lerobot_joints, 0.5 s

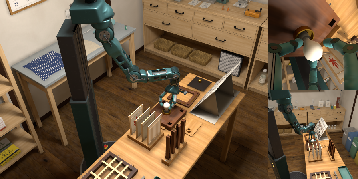R joints -9 19 73 6 -89 131, 439 10 104, -32 -46 -83, -43 -71 55, 53, tips 0 -35 152, 30 17 153, -30 18 152. Torso joints 841. Base. Camera 342 -1400 1407, -6 77 -63, 100 4 -5
{"j1.pos": -9.1, "j2.pos": 18.9, "j3.pos": 72.6, "j4.pos": 5.9, "j5.pos": -88.6, "j6.pos": 131.4, "grip.pos": 36, "thumb_x.pos": 0.0, "thumb_y.pos": -35.0, "thumb_z.pos": 152.4, "index_x.pos": 29.8, "index_y.pos": 17.2, "index_z.pos": 152.5, "middle_x.pos": -30.4, "middle_y.pos": 17.5, "middle_z.pos": 152.1, "t1.pos": 841.0, "forward.pos": 0.0, "left.pos": 0.0, "turn_left.pos": 0.0}

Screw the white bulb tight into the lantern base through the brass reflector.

{"j1.pos": -12.6, "j2.pos": 6.1, "j3.pos": 90.4, "j4.pos": 5.7, "j5.pos": -99.9, "j6.pos": 73.0, "grip.pos": 36, "thumb_x.pos": 0.0, "thumb_y.pos": -34.4, "thumb_z.pos": 152.3, "index_x.pos": 29.8, "index_y.pos": 17.3, "index_z.pos": 152.4, "middle_x.pos": -30.5, "middle_y.pos": 17.5, "middle_z.pos": 152.1, "t1.pos": 841.0, "forward.pos": 0.0, "left.pos": 0.0, "turn_left.pos": 0.0}
